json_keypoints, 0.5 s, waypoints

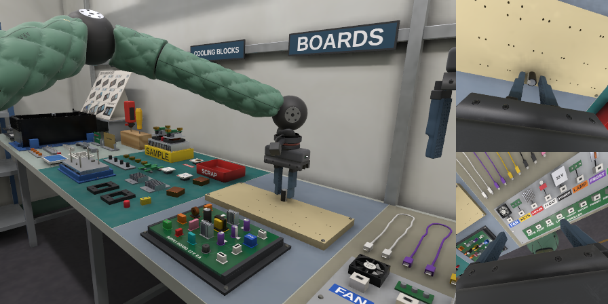R 740 8 231, 0 0 -100, 0 -100 0, 110. L 819 440 30, 0 0 -100, -29 96 0, 29. Camera 332 -116 308, 48 85 -23, 87 -49 1
{"right": {"points": [740.1, 7.9, 351.1, 739.8, 72.6, 231.0, 739.8, -57.4, 231.3]}, "left": {"points": [819.6, 440.1, 149.7, 812.4, 463.3, 29.7, 826.4, 416.8, 29.7]}}

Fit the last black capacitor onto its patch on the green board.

{"right": {"points": [740.2, 8.1, 351.0, 739.9, 72.8, 230.9, 739.9, -57.2, 231.2]}, "left": {"points": [819.5, 440.0, 156.0, 816.6, 449.6, 36.0, 822.3, 430.5, 36.0]}}
